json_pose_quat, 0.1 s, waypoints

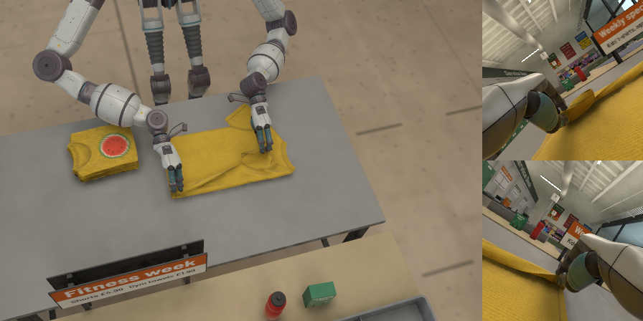R 846 -173 47, 65 0 -76, 76 0 65, 0, tips 21 47 153, 31 62 155, 5 61 155. L 757 185 51, 64 1 -77, -77 0 -64, 7, tips 21 -46 152, 30 -73 155, 6 -74 155. Base. Camera 1715 -312 1795, -46 20 -87, 27 96 7
{"right": {"position": [0.846, -0.173, 0.047], "rotation": [0.245, 0.663, 0.664, 0.243], "gripper": 0.000, "thumb": [0.021, 0.047, 0.153], "index": [0.031, 0.062, 0.155], "middle": [0.005, 0.061, 0.155]}, "left": {"position": [0.757, 0.185, 0.051], "rotation": [0.241, -0.665, 0.666, -0.237], "gripper": 0.007, "thumb": [0.021, -0.046, 0.152], "index": [0.030, -0.073, 0.155], "middle": [0.006, -0.074, 0.155]}, "base": [0.000, 0.000, 0.000]}

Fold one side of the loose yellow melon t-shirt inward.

{"right": {"rotation": [0.242, 0.665, 0.663, 0.246], "thumb": [0.025, 0.081, 0.137], "index": [0.028, 0.038, 0.143], "middle": [0.007, 0.050, 0.148]}, "left": {"position": [0.757, 0.185, 0.052], "gripper": 0.036, "thumb": [0.022, -0.027, 0.153], "index": [0.029, -0.089, 0.156], "middle": [0.005, -0.088, 0.154]}, "base": [0.000, 0.001, 0.001]}
